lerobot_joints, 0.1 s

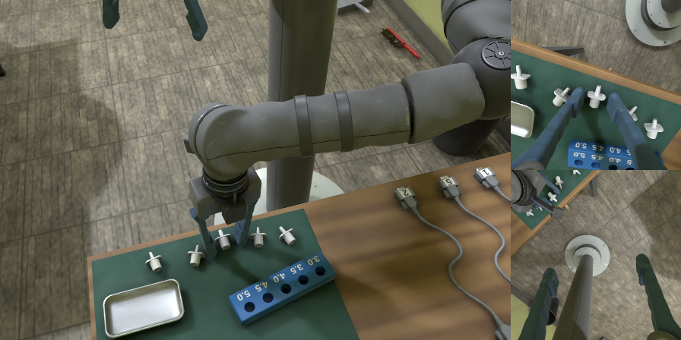R joints 107 37 -84 119 -111 120 -145, 400 -115 310, 0 0 -100, 14 -99 0, 124. L joints 76 21 -93 87 -132 92 -94, 548 43 17, 5 -5 -100, -71 70 -7, 38. Camera 892 239 694, -58 -23 -78, -36 93 -1
{"right_j1.pos": 106.6, "right_j2.pos": 37.4, "right_j3.pos": -83.7, "right_j4.pos": 119.4, "right_j5.pos": -111.5, "right_j6.pos": 120.4, "right_j7.pos": -144.9, "right_grip.pos": 100, "left_j1.pos": 75.7, "left_j2.pos": 21.3, "left_j3.pos": -93.3, "left_j4.pos": 87.1, "left_j5.pos": -131.9, "left_j6.pos": 92.2, "left_j7.pos": -94.4, "left_grip.pos": 30}

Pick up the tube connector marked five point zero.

{"right_j1.pos": 106.6, "right_j2.pos": 37.4, "right_j3.pos": -83.7, "right_j4.pos": 119.3, "right_j5.pos": -111.4, "right_j6.pos": 120.4, "right_j7.pos": -144.9, "right_grip.pos": 100, "left_j1.pos": 75.6, "left_j2.pos": 21.3, "left_j3.pos": -93.3, "left_j4.pos": 87.0, "left_j5.pos": -131.9, "left_j6.pos": 92.1, "left_j7.pos": -94.4, "left_grip.pos": 20}
